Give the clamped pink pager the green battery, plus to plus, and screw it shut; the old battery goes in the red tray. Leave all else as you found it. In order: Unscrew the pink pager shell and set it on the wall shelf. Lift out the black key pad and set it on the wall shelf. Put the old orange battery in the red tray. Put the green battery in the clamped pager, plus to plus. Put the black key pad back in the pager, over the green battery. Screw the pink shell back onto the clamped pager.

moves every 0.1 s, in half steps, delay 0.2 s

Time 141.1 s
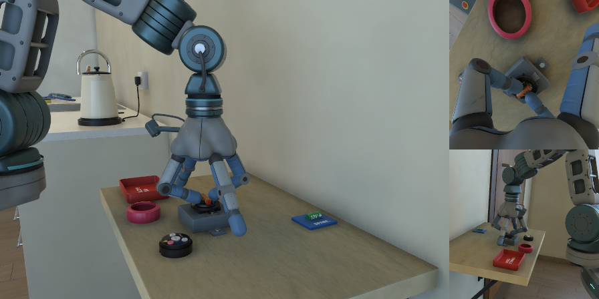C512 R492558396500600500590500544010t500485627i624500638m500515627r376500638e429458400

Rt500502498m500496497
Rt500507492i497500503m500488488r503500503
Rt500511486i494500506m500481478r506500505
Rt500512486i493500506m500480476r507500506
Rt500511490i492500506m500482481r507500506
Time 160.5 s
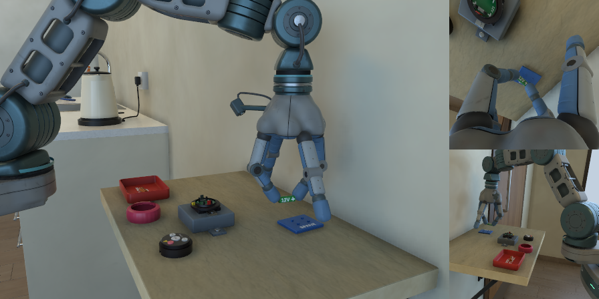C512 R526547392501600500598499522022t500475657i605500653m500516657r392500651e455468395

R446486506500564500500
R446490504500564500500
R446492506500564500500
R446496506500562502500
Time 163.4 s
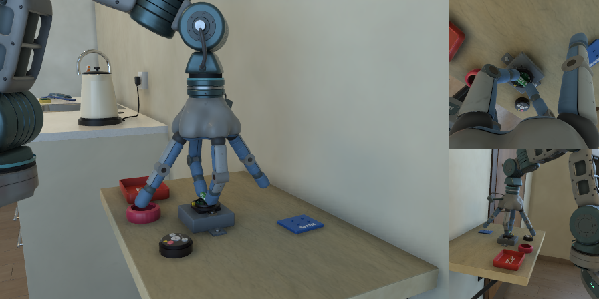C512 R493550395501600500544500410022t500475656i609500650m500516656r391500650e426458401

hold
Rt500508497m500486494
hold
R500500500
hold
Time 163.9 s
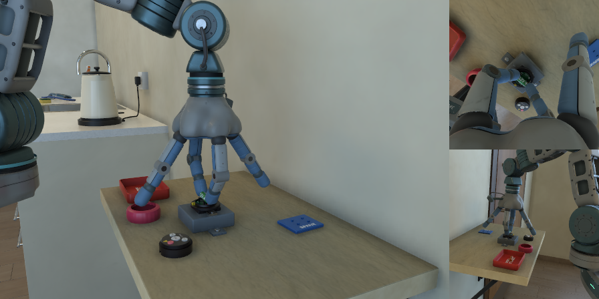C512 R493549395500600500544500410022t500475657i610500650m500516657r390500650e426458401

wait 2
Rt500507497m500489494
Rt500503499m500496498
Rt500499500m500501500
Rt500497500m500503500
Rt500495500m500505500
Rt500492500i506500495m500513500r494500495
Rt500495500i507500495m500514500r493500495
Rt500501500i508500494m500508500
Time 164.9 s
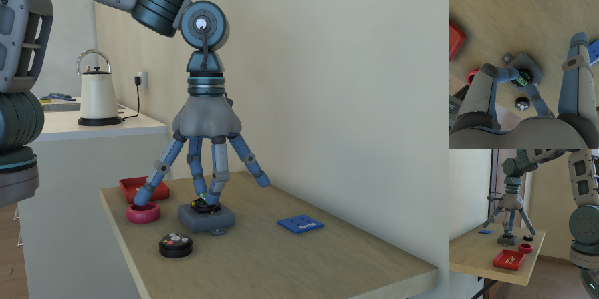C512 R493549395500600500544500410027t500473657i610500650m500518657r390500650e426458401

Ri509500492m500502500r494500495
R498496502r494500495
R496490503i505500495r494500495
R495486505i503500497r495500495
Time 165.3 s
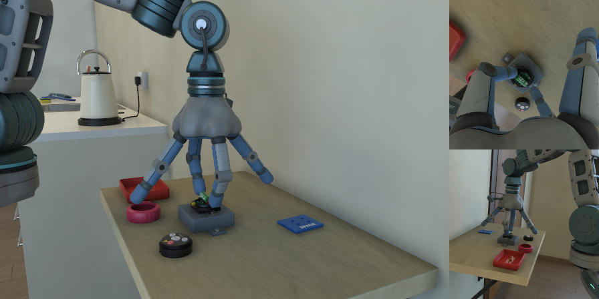C512 R493549395500600500544500410043t500469657i617500644m500531657r384500645e426458401

R495486505
R497490505
hold
Rr499500499
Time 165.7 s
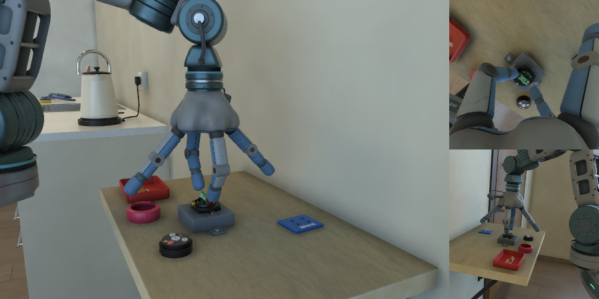C512 R492547396500600500544500410040t500470657i623500639m500530657r377500639e425457401

Rt500504500m500495500
Rt500511500m500488500
Rt500511500m500488500
Rt500512500m500488500
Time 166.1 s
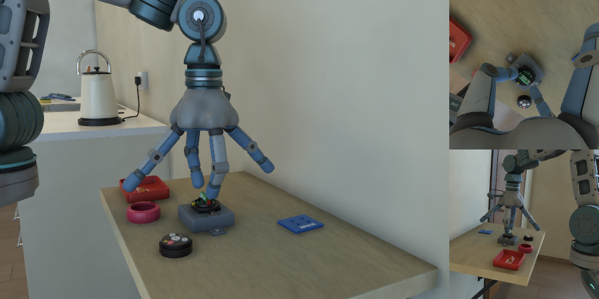C512 R492546396500600500544500410036t500472657i624500638m500527658r376500638e424457401

Rt500501500m500497499
Rt500504498i497500502m500492497r502500501
Rt500501500i501500500m500499500r500500499
Rt500505499i499500501m500494498r501500501
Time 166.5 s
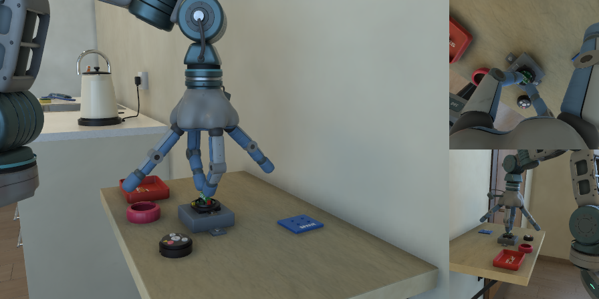C512 R492546396500600500544500410014t500483657i624500638m500516657r376500638e424457401

Rt500506498i496500503m500491496r504500503
Rt500502501i501500499m500499501r499500500
Rt500499500i501500499m500501500r499500499
Rt500500502i503500497m500503503
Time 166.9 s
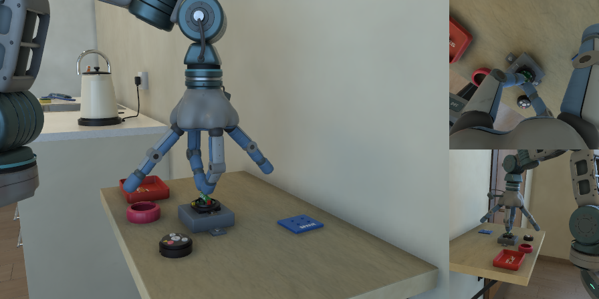C512 R492546396500600500544500410001t500489655i621500641m500509654r379500640e424457401

Rt500501499i501500500m500499499
Rt500505498i497500503m500493497r505500504
Rt500501500i501500500m500499500r499500500
Rt500503499i498500502m500496498r502500502
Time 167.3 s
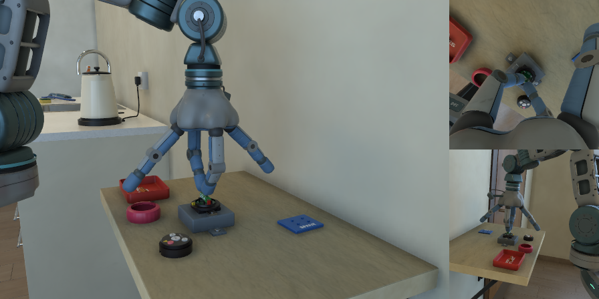C512 R492546396500600500544500410003t500489656i624500638m500510656r377500639e424457401

Rt500505497i495500504m500493496r506500505
Rt500499500i501500499m500501501r499500499
Rt500499501i500500499m500501501r501500500
Ri497500502r502500502
R500502498t500503499i493500505m500496498r506500505
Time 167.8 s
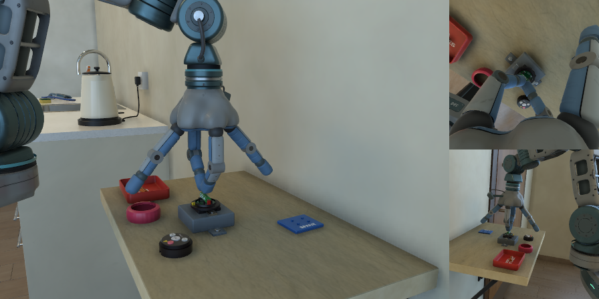C512 R492546396500600500544500410000t500491655i620500642m500507655r381500642e424457401

R500506498t500499501i503500497m500503502r496500496
R500508500t500498501i505500496
R500512500i507500495
R500514500t500497502i502500498
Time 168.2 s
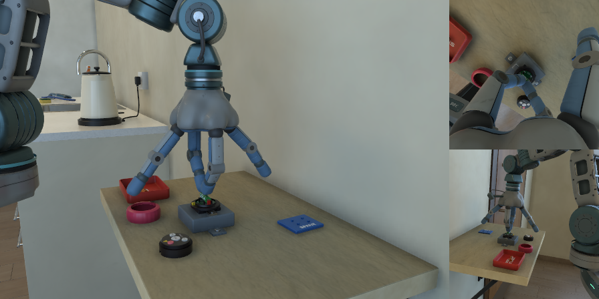C512 R492547396500600500544500410000t500491656i617500643m500508655r383500644e424457401

R500516500t500497502i501500499r499500500
R498518500t500497502m500503502
R500520500m500504502
R500524500t500496502
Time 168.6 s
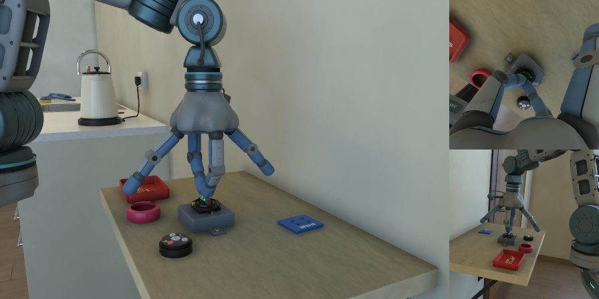C512 R492547396500600500544500410000t500490657i623500639m500509656r376500638e425457401

R502502500m500504502
Rt500495503m500505503
R500502500
Rt500496502
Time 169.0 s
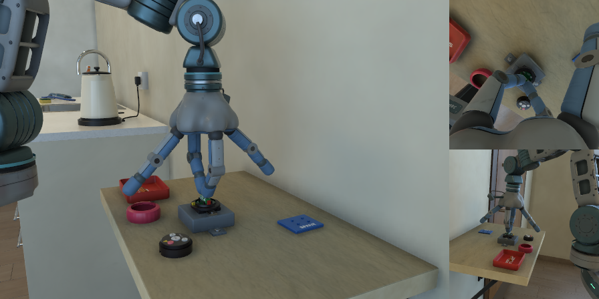C512 R492547396501600500544500410000t500490656i624500638m500509656r376500638e425457401

hold
R498504500500500500500m500503501
R498502502
R498494502
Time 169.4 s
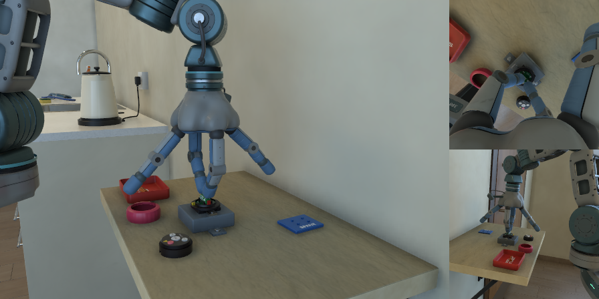C512 R493547395500600500544500410004t500488658i624500638m500511658r376500638e425457401

R498484500
R498472500t500501500m500499500
R500468500t500503498m500498499
R500474500
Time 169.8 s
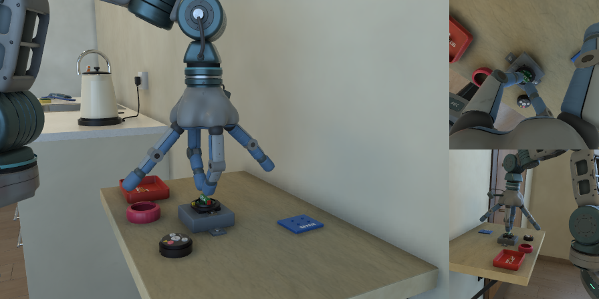C512 R492545396500600500544500410010t500485659i624500638m500514659r376500638e424457401

R500484498t500502499
R500492500
hold
R500500500
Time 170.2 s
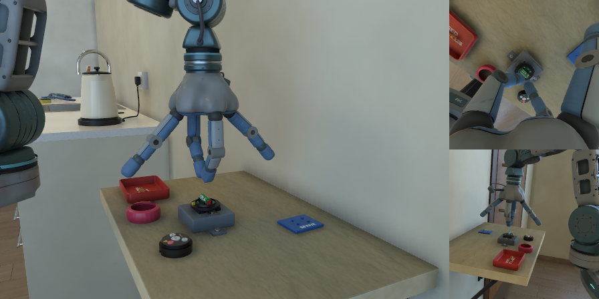C512 R492540396500600500544500410005t500488657i624500638m500512658r376500638e422457401

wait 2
Rt500492503i497500502m500508503r503500502
Rt500468508i489500509m500530508r511500509
Rt500446506i478500515m500549507r519500514
Rt500435498i476500515m500565499r525500515
